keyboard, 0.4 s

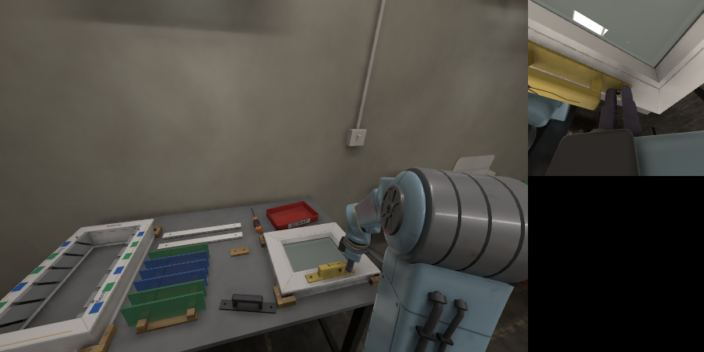R 277 495 405, 0 100 0, 61 0 79, 8. Camera 558, 0 40 92, 100 0 0

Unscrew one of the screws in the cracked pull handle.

> d3 s1 q42 x8
